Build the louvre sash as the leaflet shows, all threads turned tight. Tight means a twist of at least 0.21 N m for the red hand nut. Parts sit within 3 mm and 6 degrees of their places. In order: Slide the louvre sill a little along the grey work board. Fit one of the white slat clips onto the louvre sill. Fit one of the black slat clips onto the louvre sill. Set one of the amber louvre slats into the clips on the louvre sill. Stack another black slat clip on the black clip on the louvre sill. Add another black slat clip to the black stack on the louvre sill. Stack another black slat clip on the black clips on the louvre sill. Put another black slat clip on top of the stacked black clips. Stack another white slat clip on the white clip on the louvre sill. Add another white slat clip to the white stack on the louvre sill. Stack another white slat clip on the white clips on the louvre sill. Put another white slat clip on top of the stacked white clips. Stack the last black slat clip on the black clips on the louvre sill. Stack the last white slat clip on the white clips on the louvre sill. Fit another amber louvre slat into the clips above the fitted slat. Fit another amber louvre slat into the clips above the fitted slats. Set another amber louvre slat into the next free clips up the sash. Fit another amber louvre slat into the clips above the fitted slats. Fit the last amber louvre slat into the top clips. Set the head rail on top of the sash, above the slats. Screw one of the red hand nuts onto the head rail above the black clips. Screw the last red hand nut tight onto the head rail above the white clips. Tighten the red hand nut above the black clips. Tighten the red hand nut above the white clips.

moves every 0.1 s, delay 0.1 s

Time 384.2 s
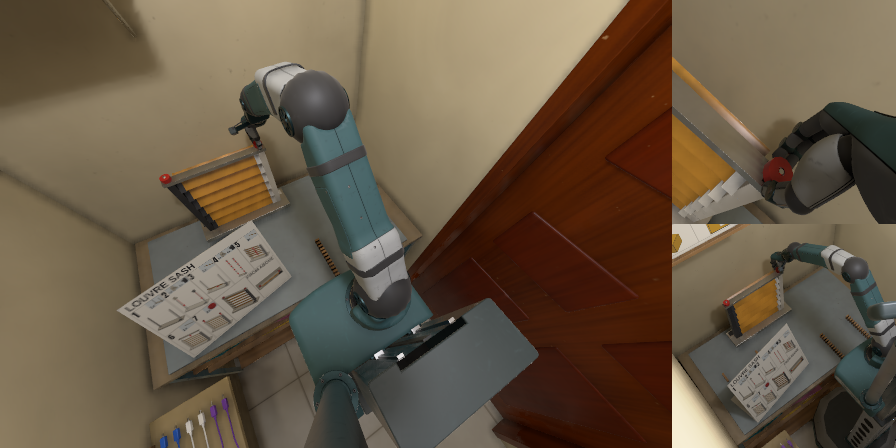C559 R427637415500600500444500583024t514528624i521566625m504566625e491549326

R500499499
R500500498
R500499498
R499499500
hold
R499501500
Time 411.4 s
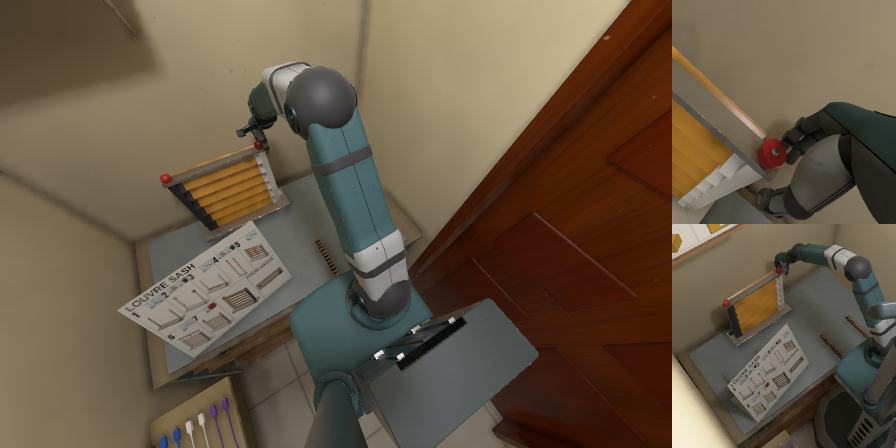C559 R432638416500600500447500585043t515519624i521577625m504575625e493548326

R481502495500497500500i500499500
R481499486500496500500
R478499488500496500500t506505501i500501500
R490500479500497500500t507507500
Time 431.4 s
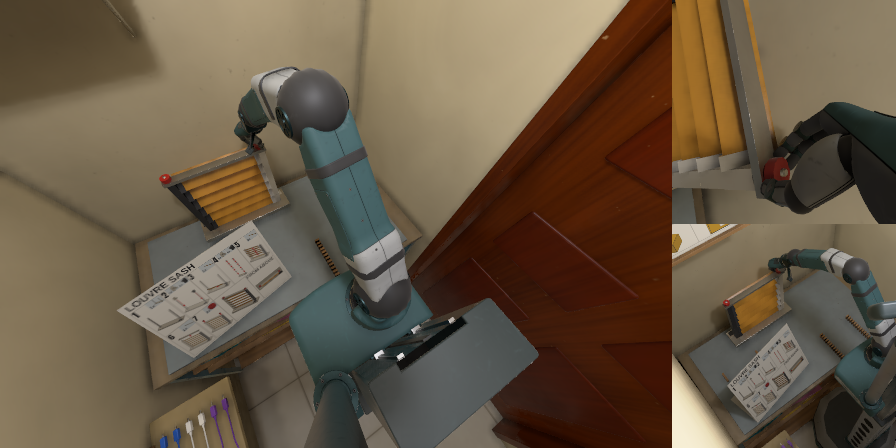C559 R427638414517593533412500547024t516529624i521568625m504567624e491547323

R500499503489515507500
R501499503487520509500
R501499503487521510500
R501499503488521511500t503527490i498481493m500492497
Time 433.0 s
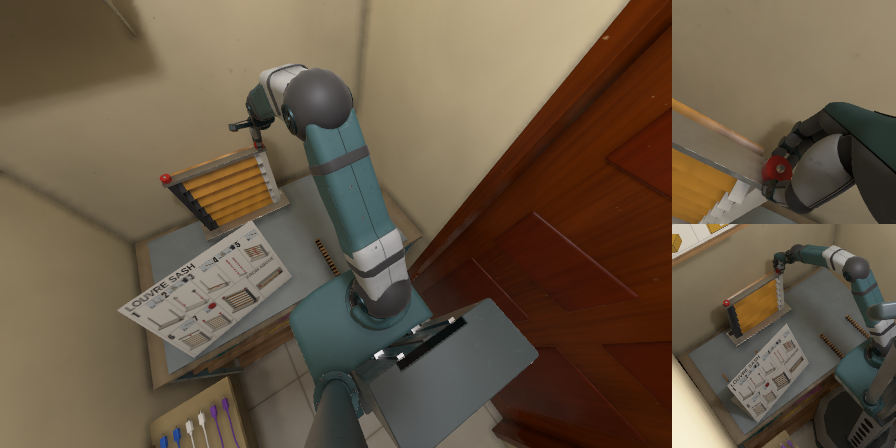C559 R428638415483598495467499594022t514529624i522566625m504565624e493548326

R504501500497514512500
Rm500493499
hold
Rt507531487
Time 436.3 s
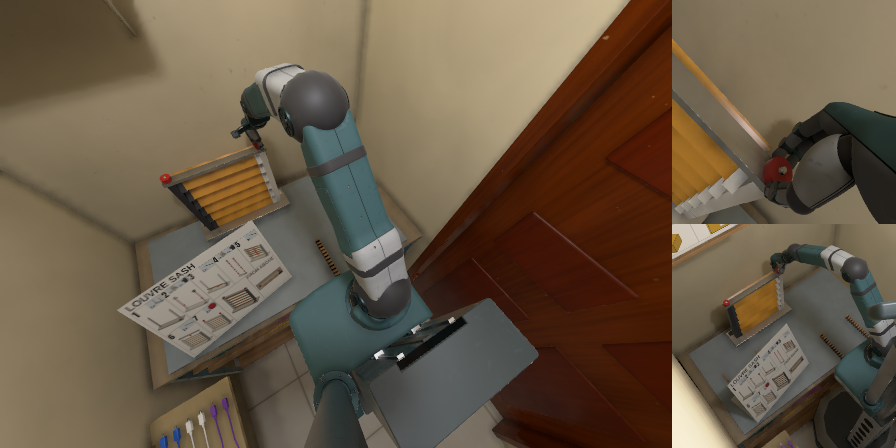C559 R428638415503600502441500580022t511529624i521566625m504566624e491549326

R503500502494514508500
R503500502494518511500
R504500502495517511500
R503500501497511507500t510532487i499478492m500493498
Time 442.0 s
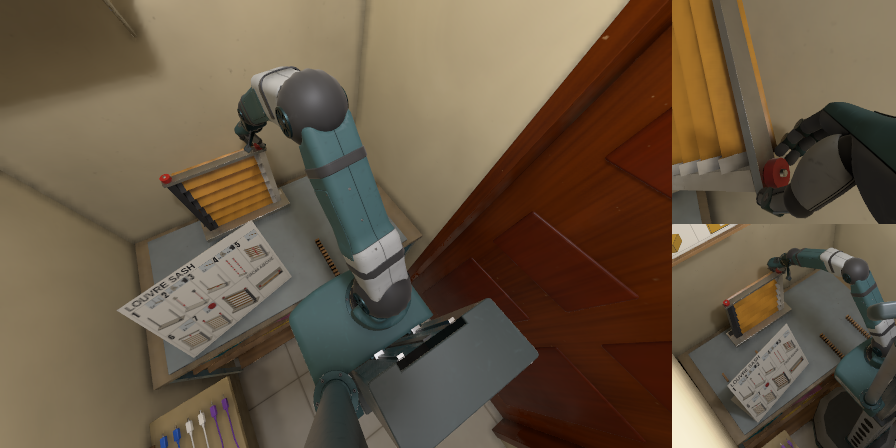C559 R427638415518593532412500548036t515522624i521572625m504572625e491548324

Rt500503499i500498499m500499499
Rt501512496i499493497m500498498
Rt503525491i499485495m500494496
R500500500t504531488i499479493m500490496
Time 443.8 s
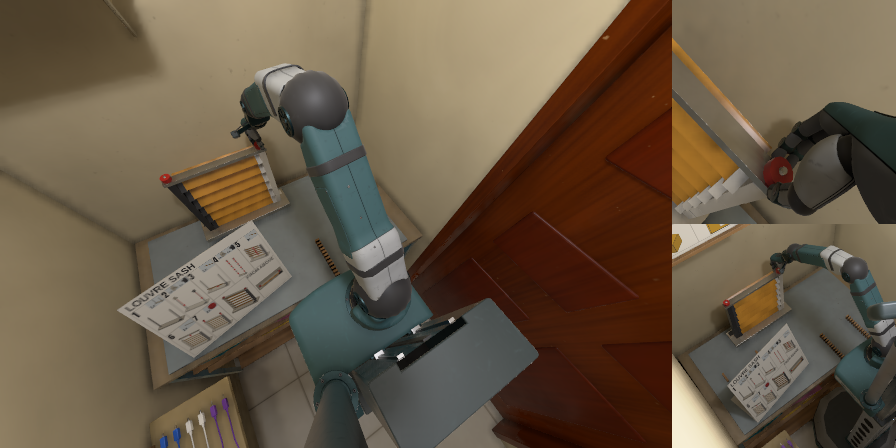C559 R427638415503600502440500580021t508529623i522564625m504566624e491549326

hold
hold
Rt516532487
R500500500500500500500
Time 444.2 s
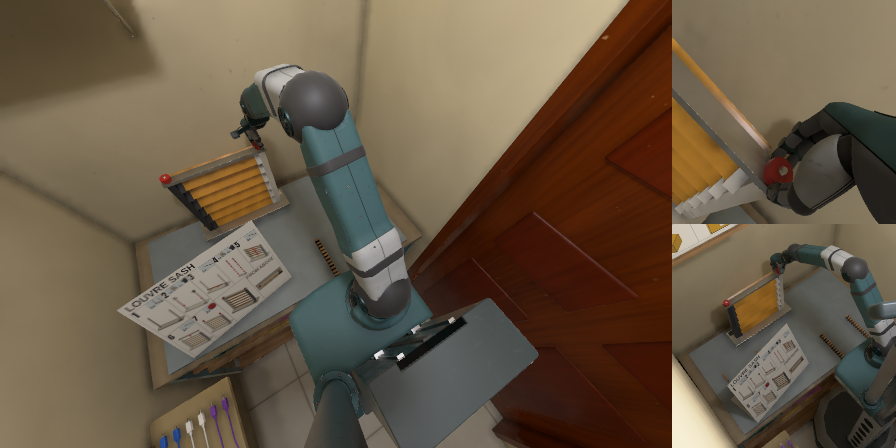C559 R427638415503600502440500580022t508529623i522565625m504566624e491549326

hold
hold
Rt517532487
R500500500500499499500t513523492i499487495m500493498
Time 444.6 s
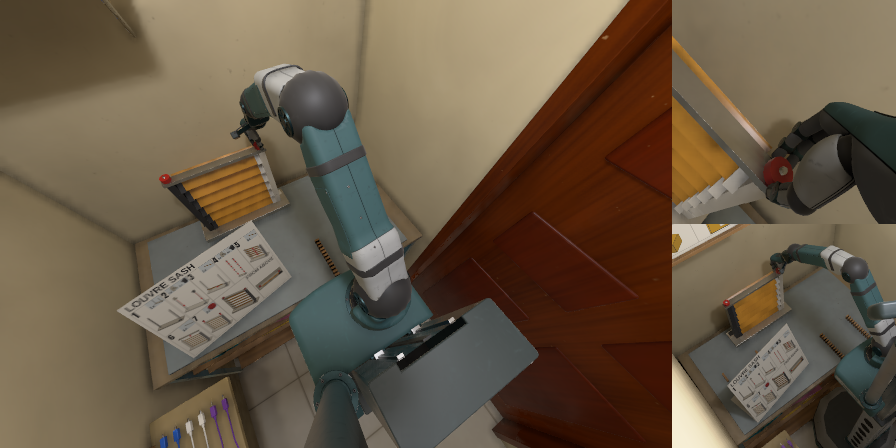C559 R427638415503600503440500580022t509529623i522565625m504566624e491549326

R500499500502494496500t504507499i500496499m500498500
R500499500505489493500t499499500i500501500m500501500
R500499500506488493500t499497500i500503500m500503500
R499500499506490495500t499494500i500505500m500506500
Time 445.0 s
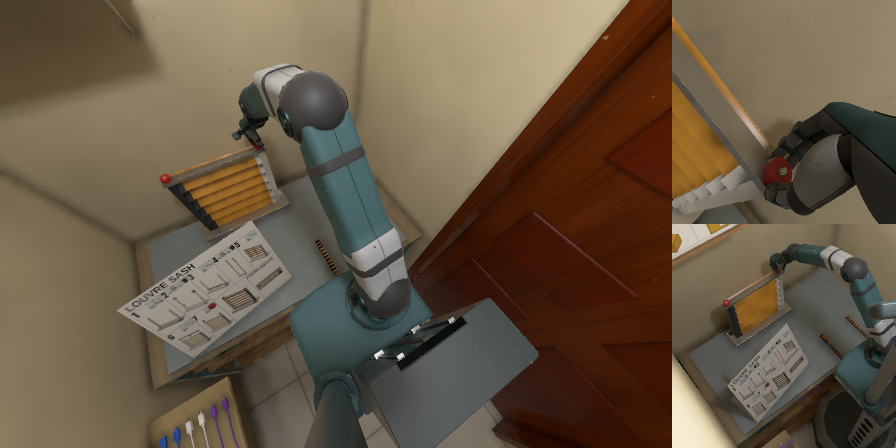C559 R427638415508599507433500574024t510527624i522566625m504566625e491549326

R499500499503494497500t503490500i499511500m500511500
R500500499501497498500t505491500i499507500m500507500
R500500499t505496500
hold
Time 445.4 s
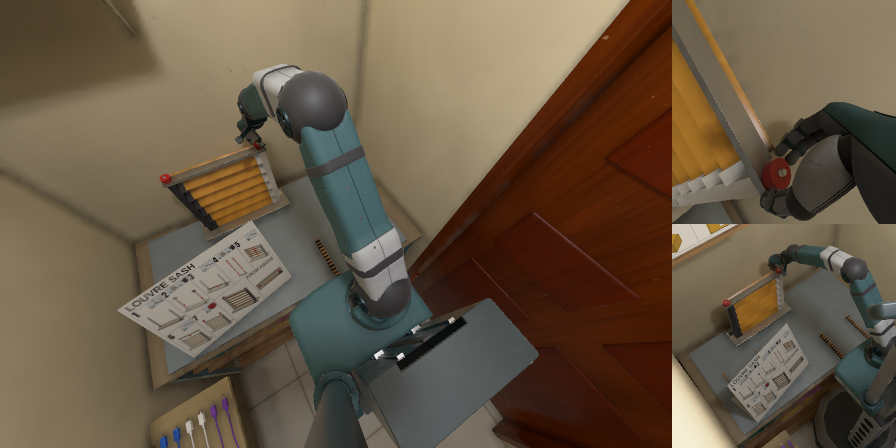C559 R427638415512598513426500567042t512518624i521575625m504575625e490549325

Rm500500501
hold
R500500500501499500500t501501500m500501500
R500500499505493497500t501506500i500497500m500499500
R500501498509486493500t501500501i500500501
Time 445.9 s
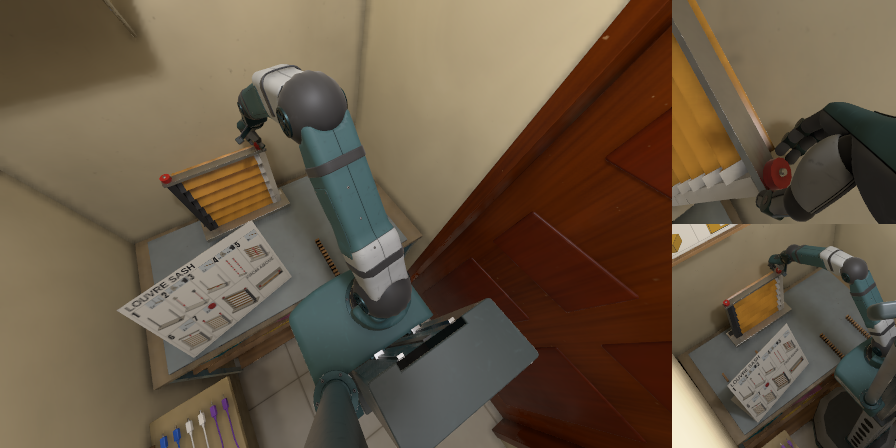C559 R427638415512598513426500567043t515518624i521575625m504576625e490549325

R500501498511483492500t500505500i500497500m500497500
R500501498511484492500t500504500i500495500m500494500
R500500498507490495500t500512500i500488500m500488500
R500500499i500489500m500488500
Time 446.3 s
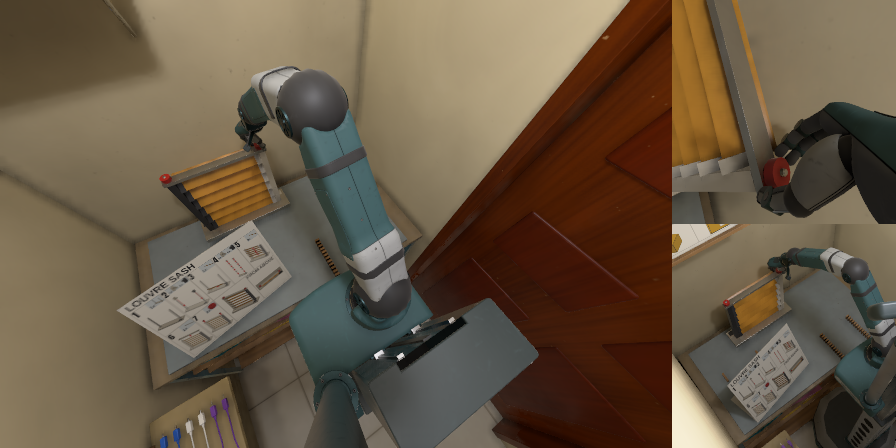C559 R427638415517594530413500550036t515522624i521572625m504573625e491548324

Rt501510498i500494499m500497499
Rt502519493i499488495m501496497
Rt503531487i499481492m501493495
Ri499480492m501491496
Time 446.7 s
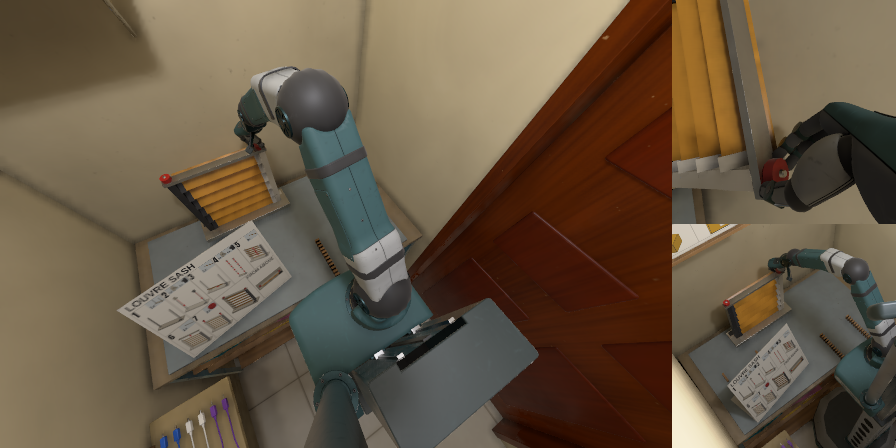C559 R427638415518593533412500547025t515527624i521568626m504567625e491547323

Rt503531487i500477492m500489496
Rt503530488
R499500500499502501500
R500499502493510505500m501490497
R500499503487518508500
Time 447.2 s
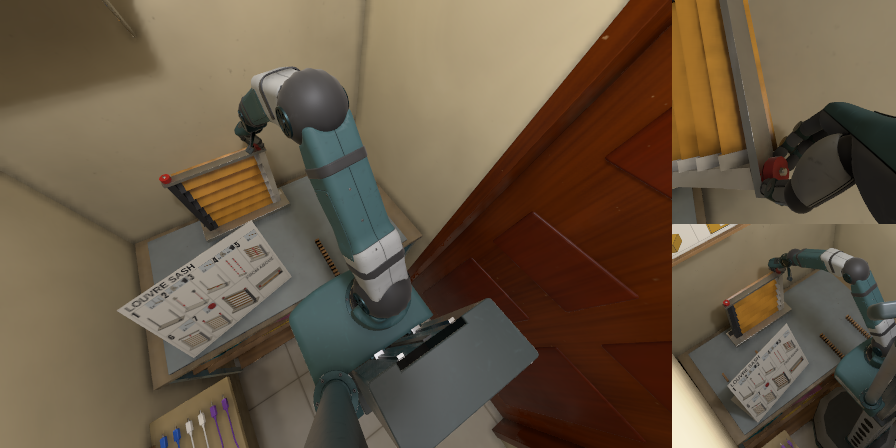C559 R427638415517593531413499549023t516529624i521568625m504566624e491548324

R500499504485522510500
R501499503487523511500
R502499503488523513500
R502499503490522512500t508531488i498480493
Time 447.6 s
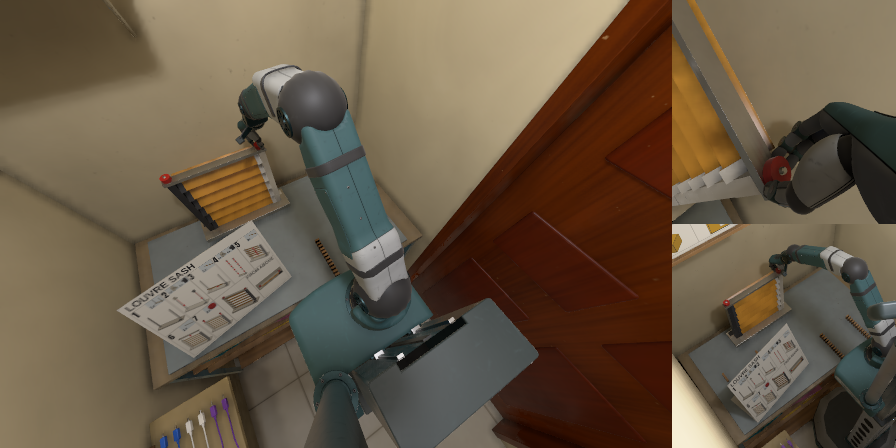C559 R427638415510599510429500570022t511529624i522566625m505565624e491549326

R502499503494514508500
Rt513531488
hold
Rt515532487
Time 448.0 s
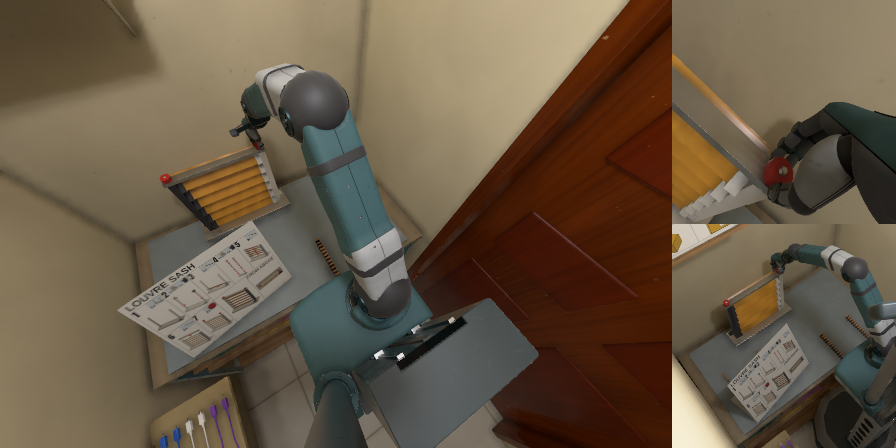C559 R427638415500600500445500583021t507529623i522564625m505566624e491549326

R502499502500501500500
R502499502499503501500t516532487
R502499502498505502500
R502499502498506503500t517532487m499491497
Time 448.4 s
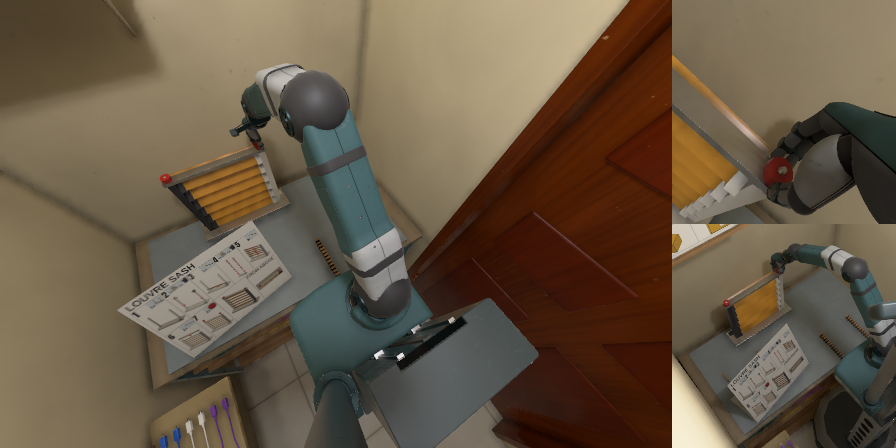C559 R427638415499600500446500584021t508529623i522564625m505566625e491549326

R502499502498505503500
R502499502499504502500t518532486
hold
hold
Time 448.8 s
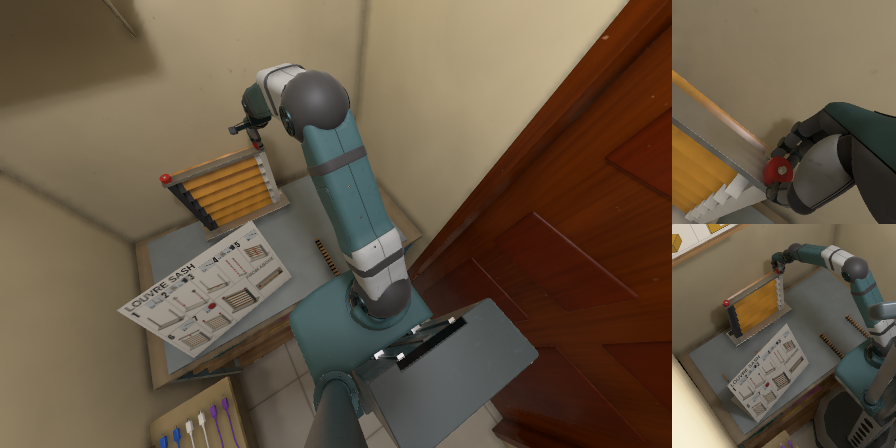C559 R427638415496600497451500587021t509529623i523565625m503566624e491549326

R502499502500502501500t518532486i497480492
R502499502498506504500
R503500502497512507500
R504500502496515510500
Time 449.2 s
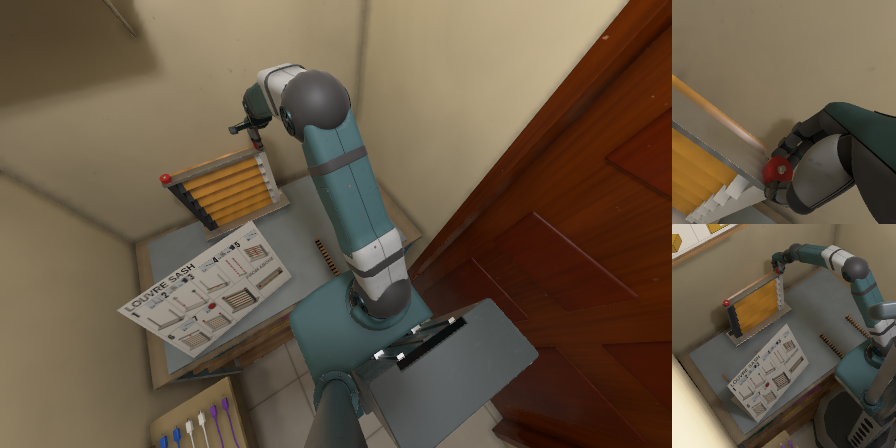C559 R427638415493600497454500589022t511529624i521565625m503565624e492549326

R504500502496515510500
R503500501497510506500t516533486m501493498
R502500501
hold
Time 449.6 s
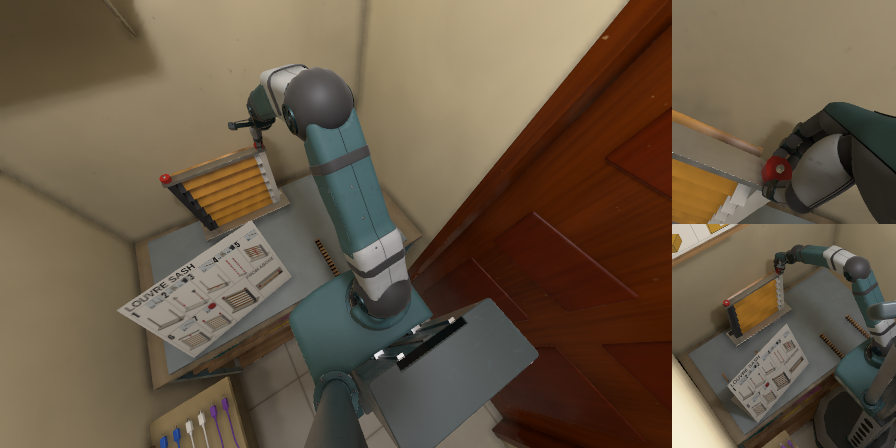C559 R428638415481598494469500595022t514529624i520566625m503564624e493548325

hold
R502500501499507505500
R503501501498513510500
R504501500497516513500
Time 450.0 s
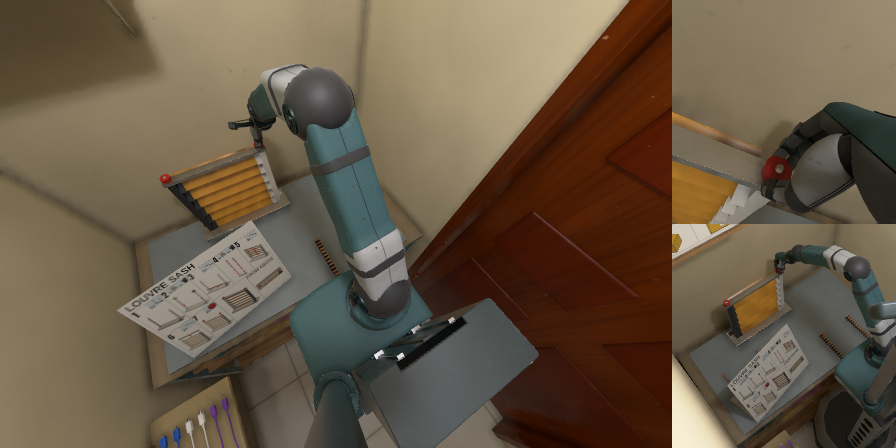C559 R428638415476597494475499597022t515528624i520566625m504564623e493547325

R504502500497515512500t514533485m500495499
R503502500498510508500
hold
hold
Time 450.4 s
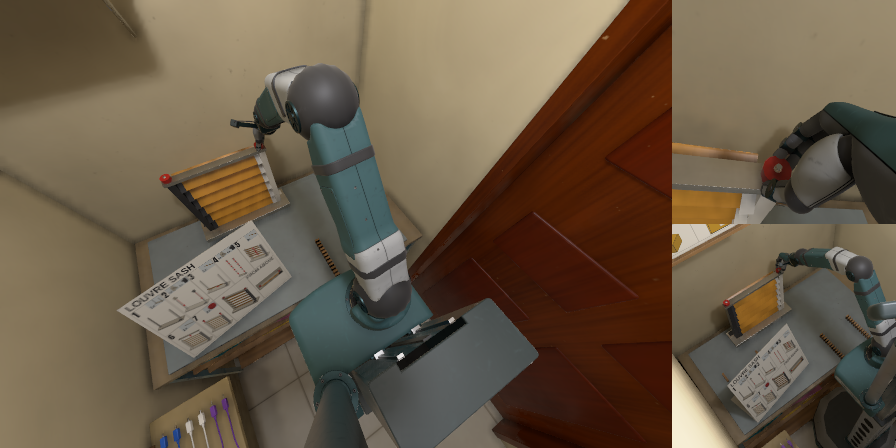C559 R428638415463593497489499599023t515528624i520566625m504565623e494546324

R500501501499496495500t511526490i500483494m500496500
R498500501500491491500t504509498i500494499m500499500
R497500501501490491500t499499500i500501500m500501500
R497499500501491493500t499497500i499503500m500504500
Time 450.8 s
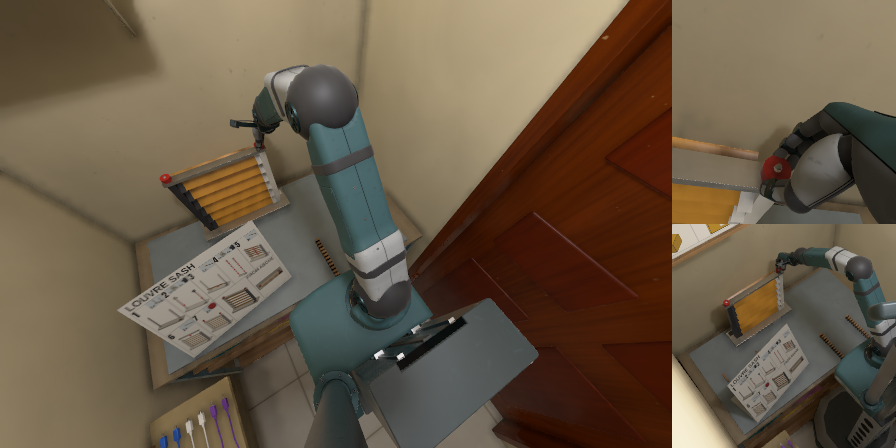C559 R428638415469595495483499599023t516528624i520567625m504564623e494547325

R497499500500494495500t499495500i499505500m500506501
Rt499490500i500509500m500512502
Rt500492500i501506500
Rt500495500m500504501
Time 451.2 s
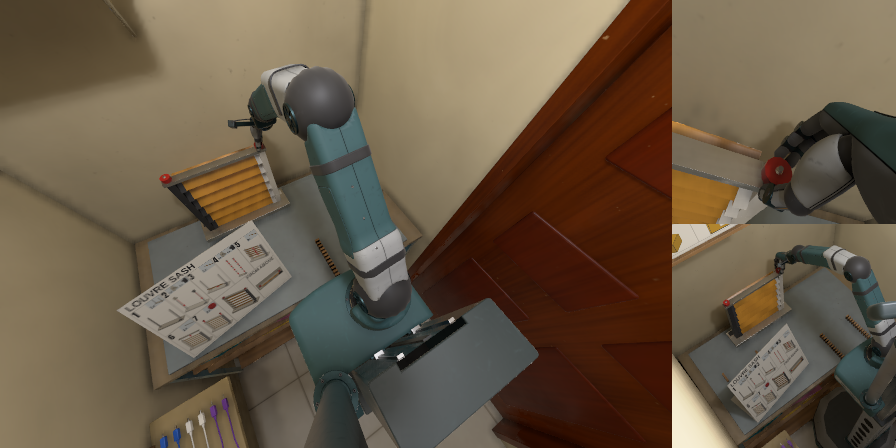C559 R428638415477597494474500597035t515522624i520572626m504571624e493548325

Rt500499500
hold
R500500500501497498500t500501500i501499500
R498500499505485490500m500500501
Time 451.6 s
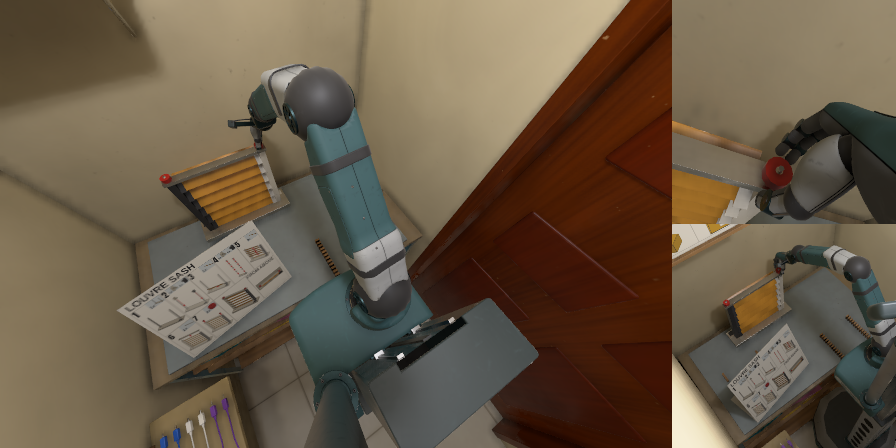C559 R428638415477597494474500597043t515518624i521576626m504575625e493548325

R496500498509471480500
R495500497513463476500
R496500496516461477500
R498500495520462479500
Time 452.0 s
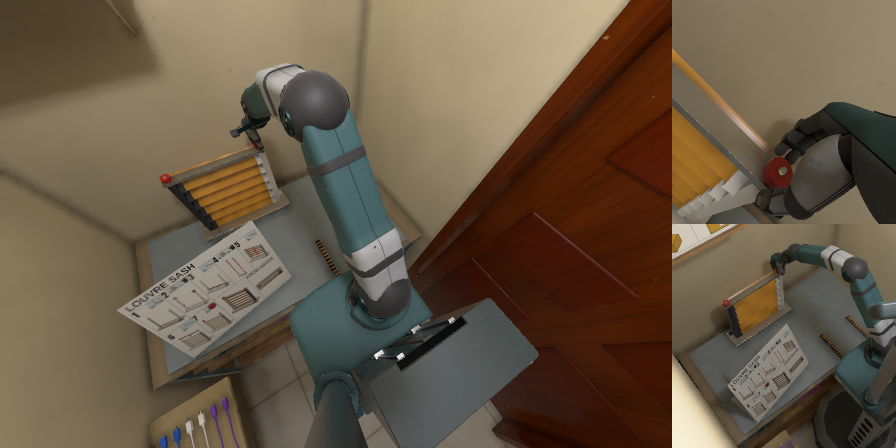C559 R427638415505600504438500578042t515518624i521575626m504575626e491549326

R499501495522465482500t500506500i500493500m500493500
R499501496515478489500t500512500i500487500m500487500
R499501499506491495500t500512500i500488500m500487500
Rt500509500i500493500m500494500
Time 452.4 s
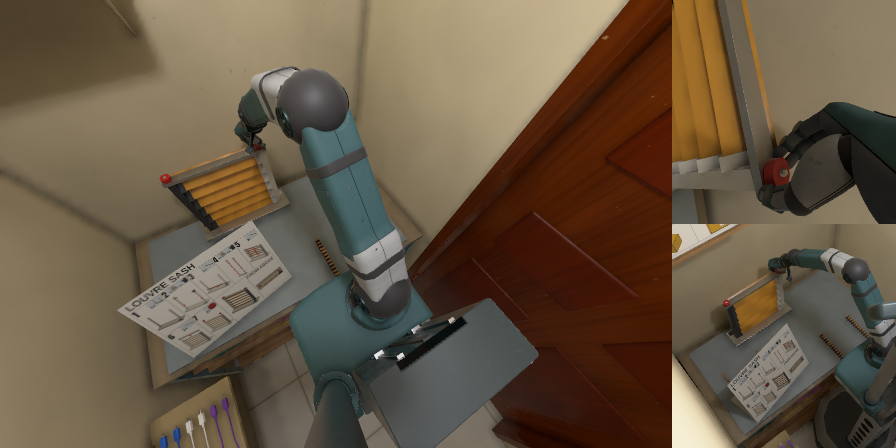C559 R427638415517593533412500547028t515525624i521568626m504567626e491547323

R501501500t501505498i499493498m500497498
Rt502518494i499486495m500494496
Rt503529489i499478492m501490495
Rt503532488i499476491m501489496
Rt503532488i499475491m501488496
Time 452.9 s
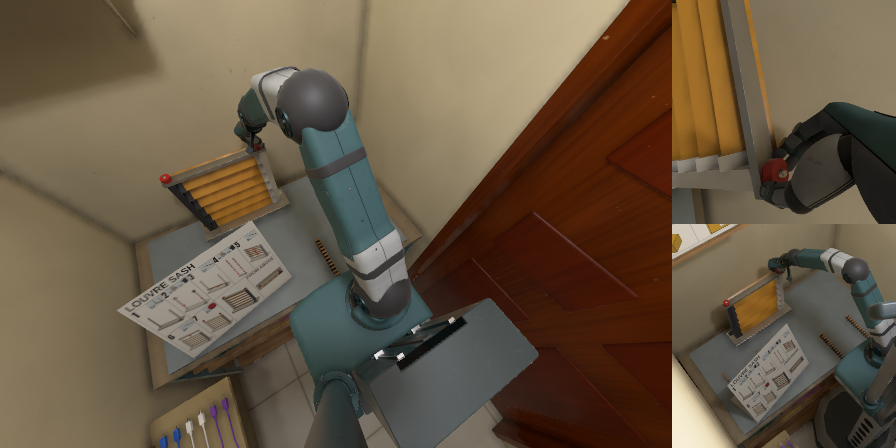C559 R427638415518593533412500547024t515527624i521567626m504565625e491547323

R500500499499502501500t503532487
R501500501495507503500
R501499502490513506500
R501499503488517508500
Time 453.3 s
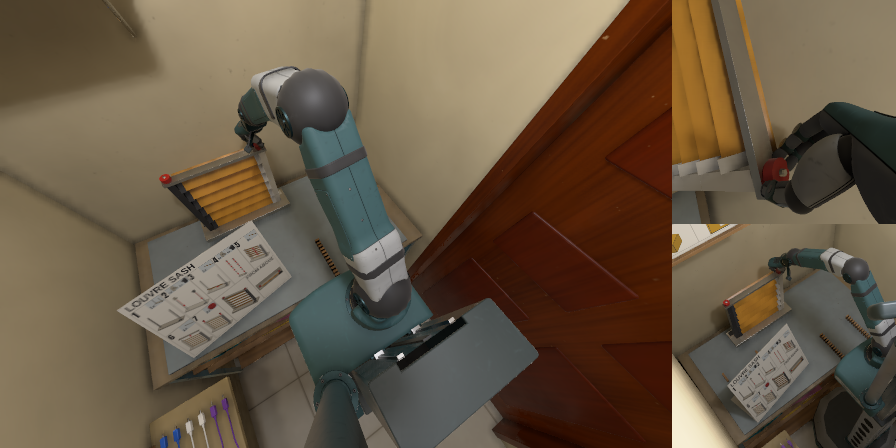C559 R427638415517595528415499552023t514528624i520566626m504565626e491548323

R502499503489517508500t504525491i500480493m500491496
R502499502493511505500t506524492i500482494
Rt507526491i499481493
R501500500499501500500t508528490i498480493m500490497
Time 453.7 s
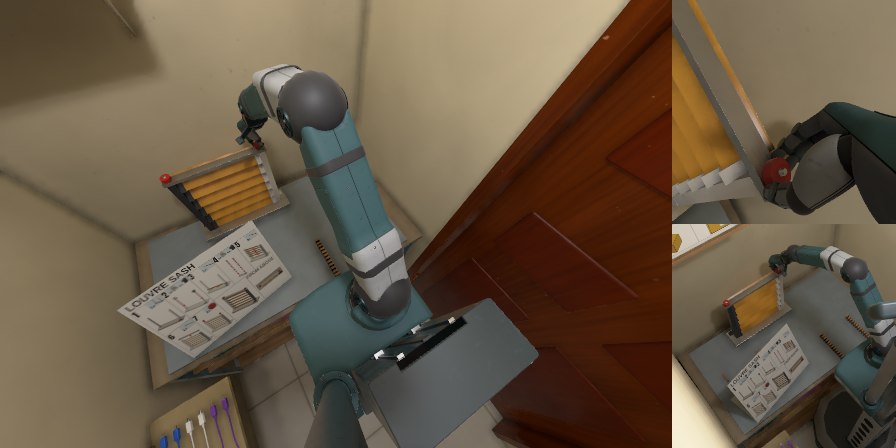C559 R427638415512598513426500567023t511527624i522565626m504565625e491549325

hold
R501499500499502501500t509528490
R502499501496507504500
R503499502493513507500
R503499503492516509500t510527490i499481493
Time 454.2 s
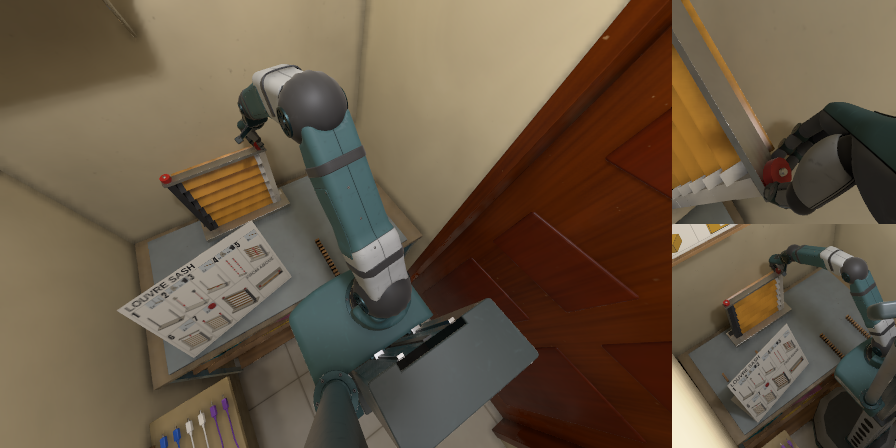C559 R427638415510599511429500570022t511528624i521565626m504565625e491549325

R504499503493516509500
R504499502495511506500t514526491i499483494m501490497
hold
hold
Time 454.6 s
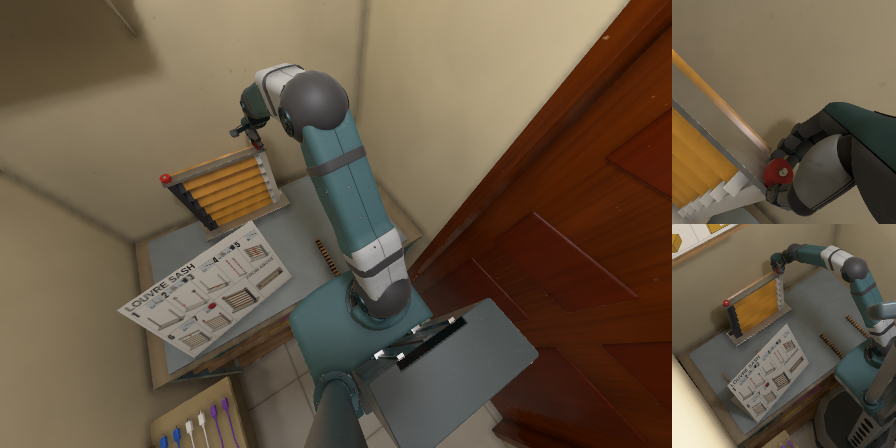C559 R427638415500600500444500583023t508527624i522563626m504566626e491549326

hold
R505500502497509506500m500489496
R506500502494518511500i498484494
R507500502493522514500i498485494
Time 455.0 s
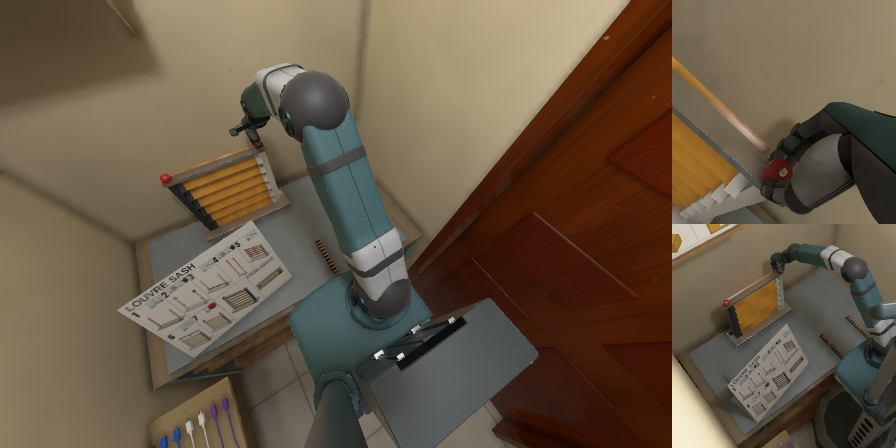C559 R427638415497600499448500585021t515528624i522563626m504566626e492549326

R508501502494522515500
R509501502495522516500
R510502501495521516500t510526491i498484494m500486495
R509502501497514511500t511527490m500484495
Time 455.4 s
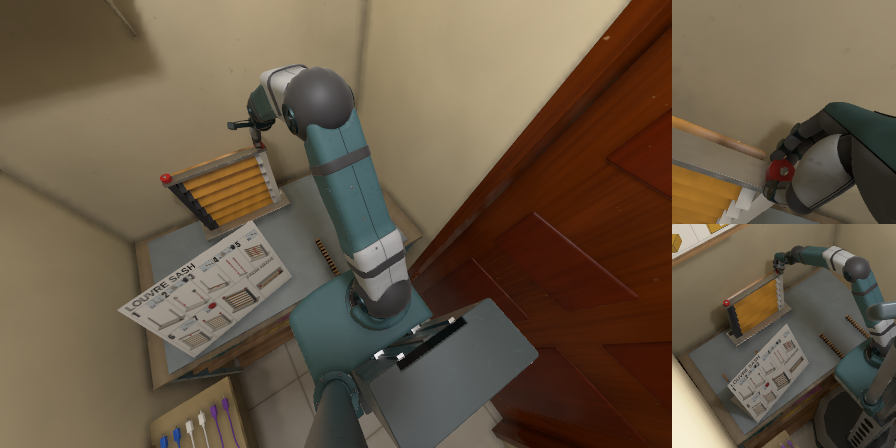C559 R427638415476597495475499597022t512529623i522562625m504568626e494548325

Rt512528489i498483493m500484494
hold
hold
R506500502500496495500t506515496i498491497m500492498
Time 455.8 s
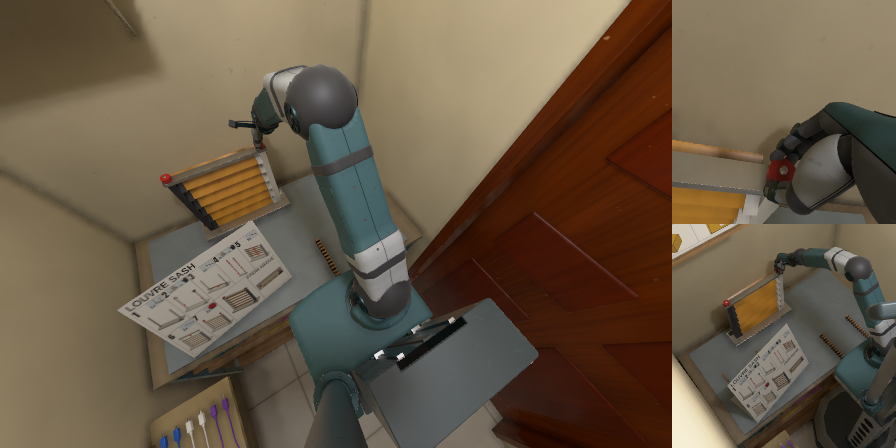C559 R427638415466594496486499599021t513529623i523562625m505568626e494547324

R504500502500491491500t499500500i499500500m500500501
R503500501501489490500t499498500i500502500m500502500
R502500501501491492500t499496500i500504500m500505500
R502500501501494495500t500490500i500512499m500510499
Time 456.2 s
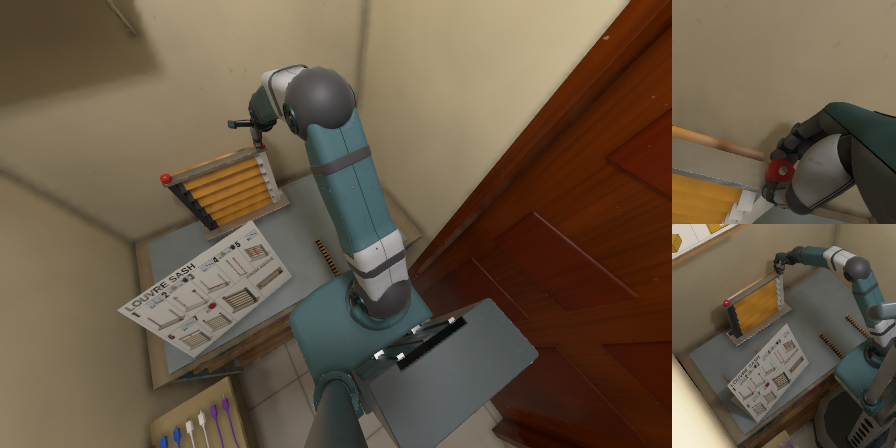C559 R427638415476597494475500597025t513527624i523565626m505569626e493548325

Rt501489500i499512499m500508499
Rt502493500i498510499m500503499
Rt502498501i499503500m500499500
R499499500i499499500
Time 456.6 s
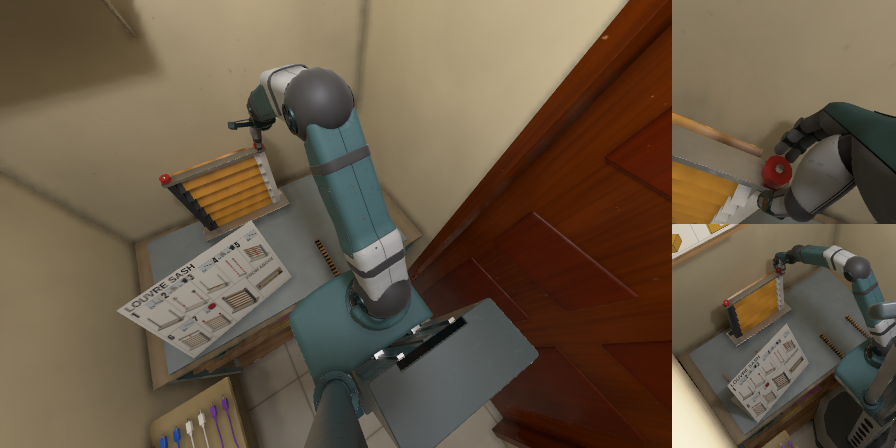C559 R428638415480598494470500595045t514517624i522577625m505578625e493548325

hold
R500500500501498498500t501502500i500501500
R499500499505485490500t501506499i500498500m500498499
R497500499509472481500t500501500m500499500
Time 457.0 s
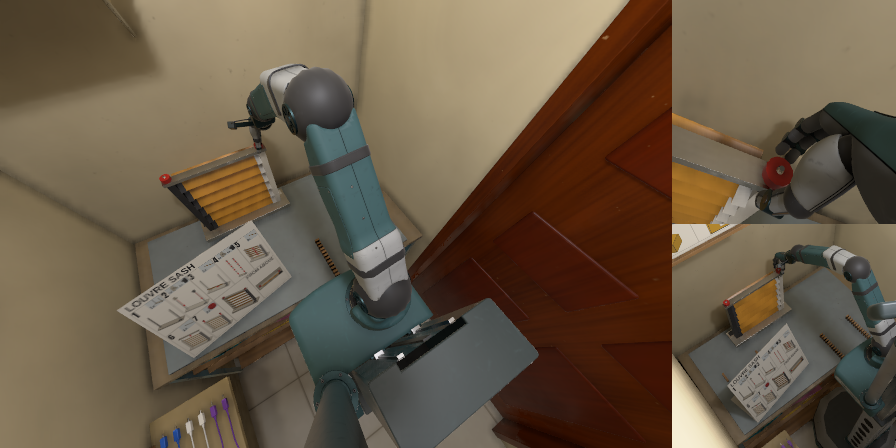C559 R428638415481598494469500595044t515518625i521576625m505576625e493548325

R496500497513465478500
R496500496516464479500
R498500495519464481500t500499500
R499501495521467483500t500506500i500495500m499494500
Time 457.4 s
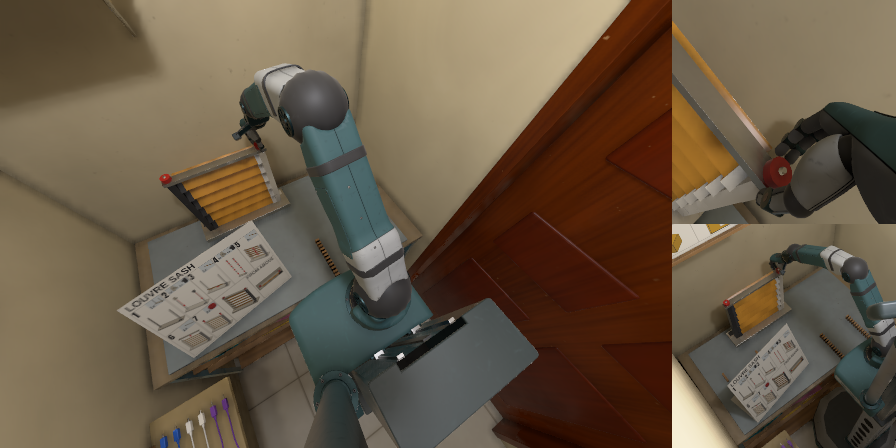C559 R427638415508599509431499572041t515519625i521575625m505575625e491549325

R499501497514478489500t500512500i500489500m499488500
R499501499506491495500t500512500i500489500m500488500
Rt500504499i500498500m500498499
Rt501512496i500494498m501498498
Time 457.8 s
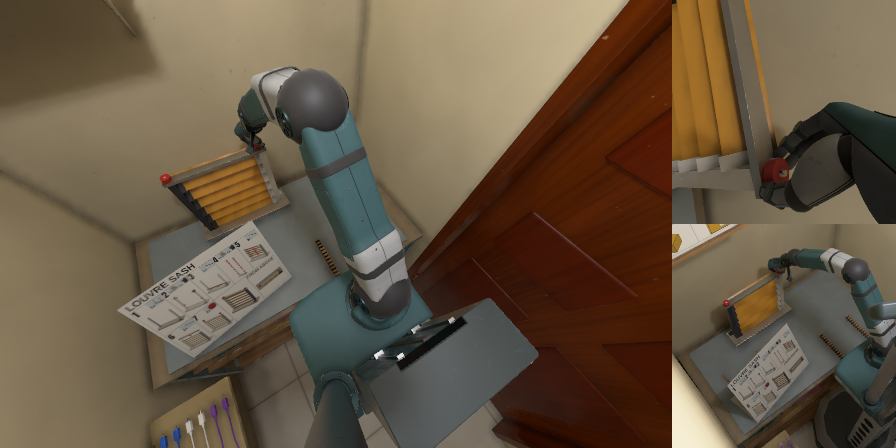C559 R427638415518593533411500546026t515526625i521568626m504567626e491547323

R501501500499501501500t502525491i499486495m500494497
R500500500498502501500t503531487i499480493m500490496
R500499501494509504500t503530488
R501499503489516508500t503531488i500477492m501488496
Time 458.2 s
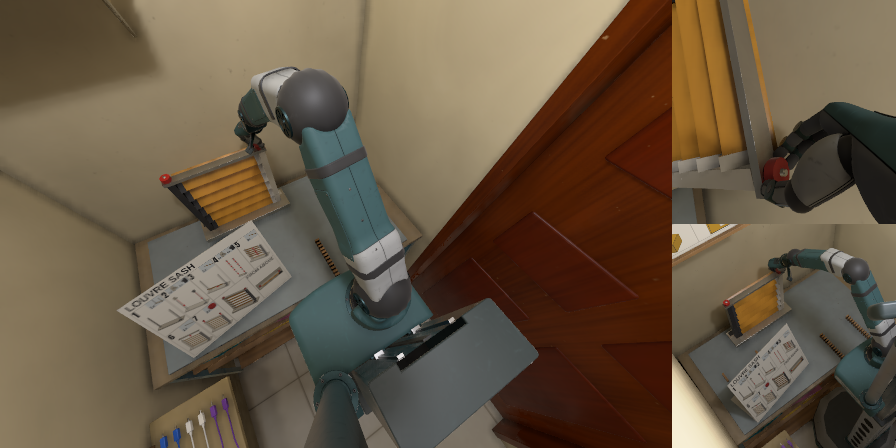C559 R427638414518593532412500548024t515529624i520568625m504567625e491548323

R501498504486521510500
R501498504486522511500m501489496
R502499503488522512500t507531487i498479492
R503499503490521511500
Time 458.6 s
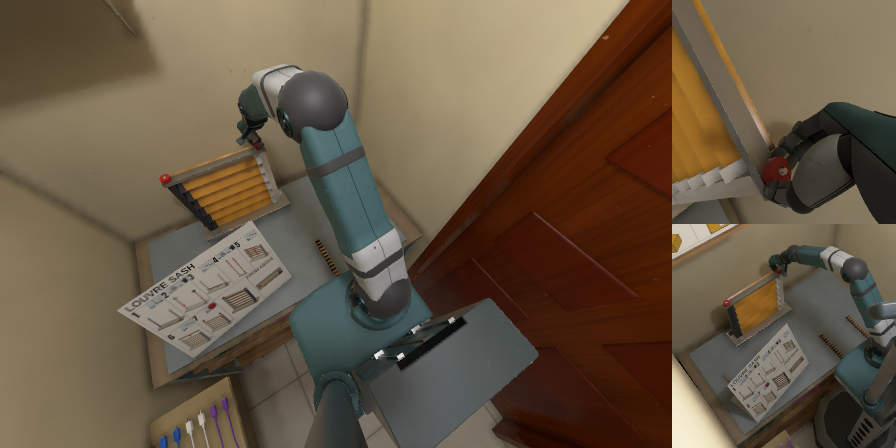C559 R427638415511599511428500569022t511529624i522566625m504565624e491549325

R503499503494514507500
Rt513531487i499481493
hold
R502499501500501500500t515532487m500490497
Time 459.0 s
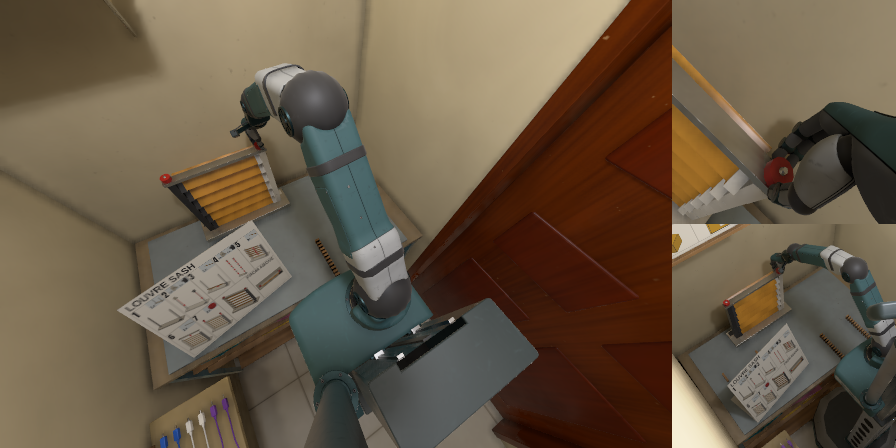C559 R427638415502600501442500582021t508529623i522565625m504566624e491549326

hold
Rt515531487
R501499501500502501500
R502499502497507504500t516532487
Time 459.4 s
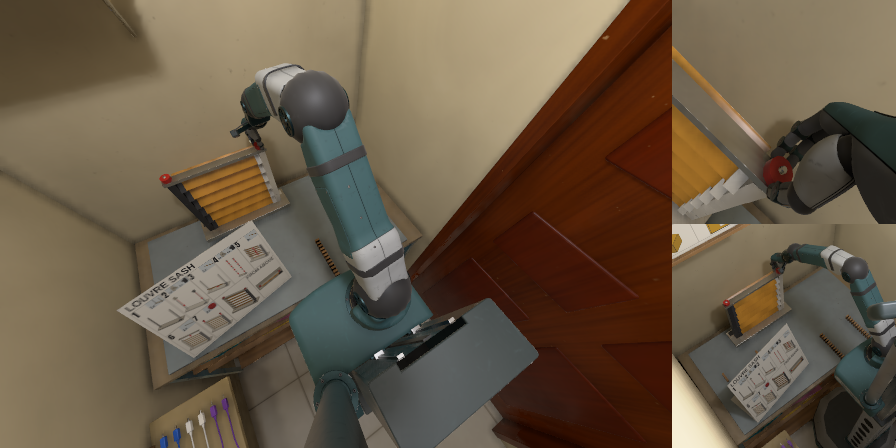C559 R427638415501600501443500582021t509529623i523565625m504566625e491549326

R503499502495514508500
R504499502494518511500t518532487i497481493
R505500502495518512500
R505500502495518512500t520532486m500489496
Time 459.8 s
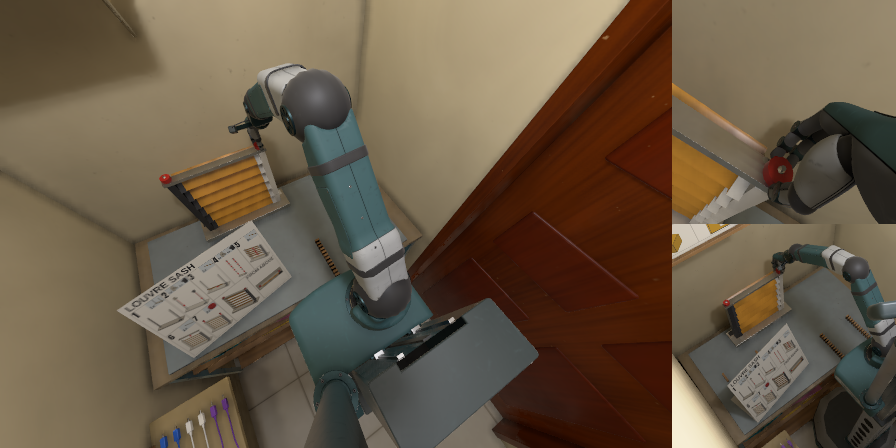C559 R427638415489599496459500591021t507530623i523565625m504567625e492549326

R505500501495517512500
R505501502497512508500t522532486m500487495
hold
Rt524531486i497480492m500485494
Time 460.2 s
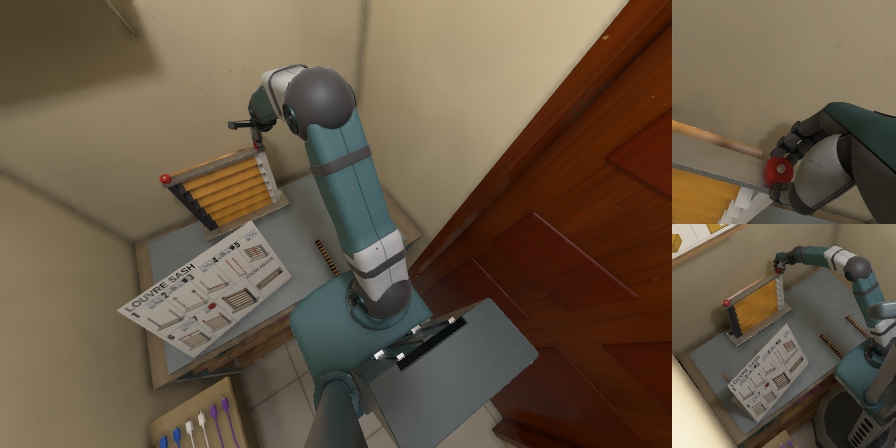C559 R427638415476597494475499597022t506531623i523565625m504569626e493548325

hold
R503500502499501500500t515525491i497484494m500489496
R502500501500496496500t507508499i499495499m500496499
R500500501502490492500t500499500i500501500m500501500
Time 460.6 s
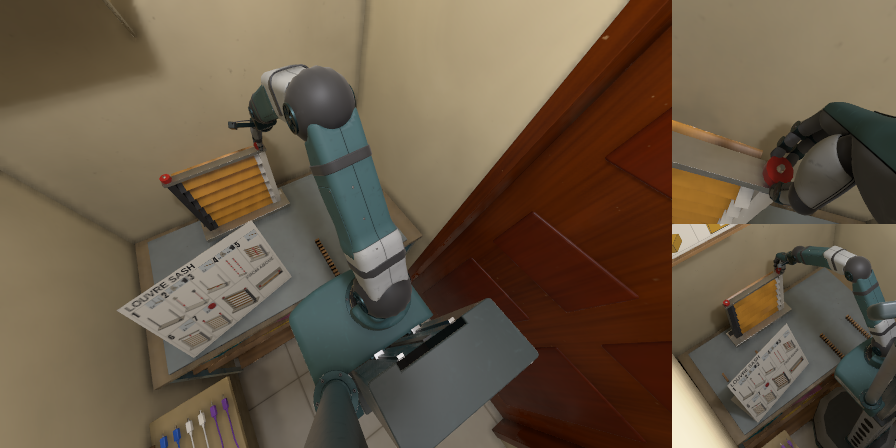C559 R428638415477597494474499597022t506531623i523565625m504569626e493548325

R499499501503488491500t500496500i500503500m500503500
R499499501502490493500t500495500i500505500m500506500
R499500501501494496500t505488501i499510500m500509500
R500500500t507489501i499507500m500504500
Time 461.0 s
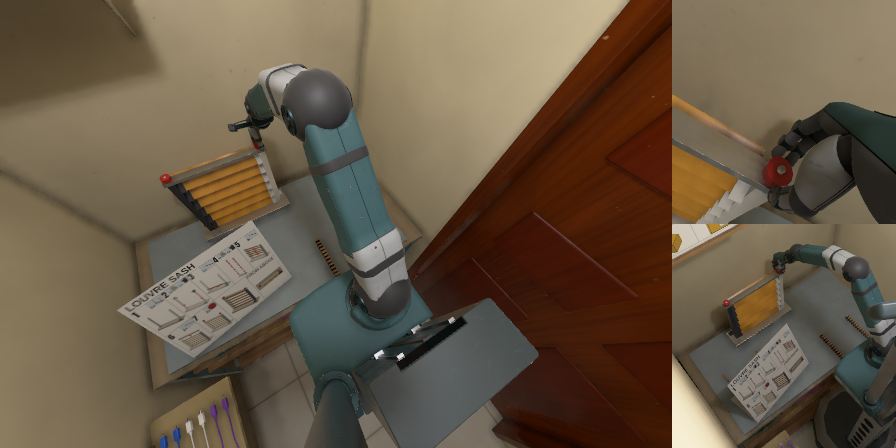C559 R428638415489599495460500592030t506526623i523570625m504573626e492549326

Rt507493501i498504500
R500499500500500500500t504499501
Rt503501501
R500500500t502501500
